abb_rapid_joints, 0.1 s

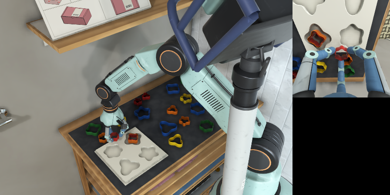R joints -21 40 90 -2 46 -37, 519 197 938, 1 0 -100, 52 85 0, 37, tips 0 -26 146, 23 13 147, -24 13 147. Torso joints 312. Base. Camera -254 628 1823, 62 -49 -62, -64 -77 -3
MoveAbsJ [-20.6,39.8,89.5,-2.4,45.8,-36.5], vmax, fine, tool0;
g_MoveTo 36.9;
Set_thumb [0.0,-26.0,146.4];
Set_index [22.7,13.1,146.6];
Set_middle [-23.7,13.4,146.7];
Set_torso [312.5];
Set_base [0.0,0.0,0.0];

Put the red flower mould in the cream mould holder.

MoveAbsJ [-23.8,39.1,92.4,-2.9,43.9,-33.8], vmax, fine, tool0;
g_MoveTo 22.3;
Set_thumb [0.0,-23.0,145.5];
Set_index [18.1,10.8,144.9];
Set_middle [-18.6,10.6,144.8];
Set_base [-0.1,0.0,0.0];
